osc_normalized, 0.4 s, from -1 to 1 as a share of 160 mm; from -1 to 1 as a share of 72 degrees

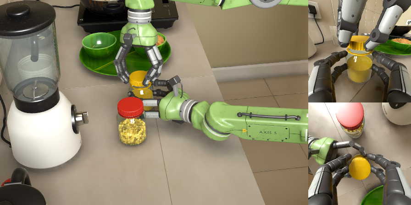R 738 -166 106, 9 23 -97, 92 -39 0, 36, tips 18 -26 147, 18 26 146, -18 33 147, -18 -33 147. L 728 -177 44, 69 -72 -10, -72 -69 0, 58, tips 19 37 146, 18 -37 146, -18 -37 146, -18 38 146. Camera 788 890 786, -7 -81 -58, -99 11 -3

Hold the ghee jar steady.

[-0.001, 0.000, -0.026, 0.000, 0.000, 0.000, 0.42, 0.000, 0.000, 0.000, 0.000, 0.000, 0.000, 0.000, 0.000, 0.000, 0.000, 0.000, 0.000, 0.000, 0.000, 0.000, 0.000, 0.000, 0.000, 0.31, 0.000, 0.000, 0.000, 0.000, 0.000, 0.000, 0.000, 0.000, 0.000, 0.000, 0.000, 0.000]
